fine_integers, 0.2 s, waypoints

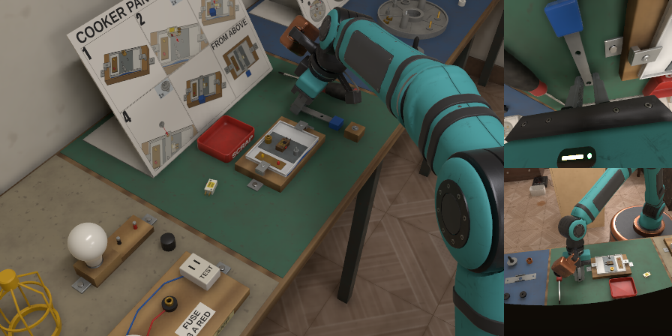R 452 -794 16, 36 -14 -92, 36 93 0, 19. Camera 335 143 788, 16 -68 -72, -97 -23 0
45221,-79436,1617,5005,27009,-1071,1866

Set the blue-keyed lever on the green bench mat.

45277,-79424,1559,4997,26997,-1075,2887
